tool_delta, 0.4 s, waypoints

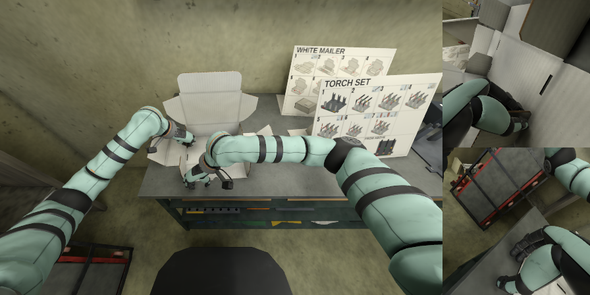R -75 474 216, 8 100 3, -99 8 -7, 33, tips 13 16 105, 18 61 105, 3 62 105. L -141 471 396, -11 93 35, -99 -8 -8, 0, tips 11 -33 105, 17 -43 105, 3 -43 105. Base. Head 0 43. Camera 488, 0 78 63, 100 0 0

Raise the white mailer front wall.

R490499503501500500501t501500500i500502500m500501500 L502501508499501500500t503484494i500506497m500504498 B500500500
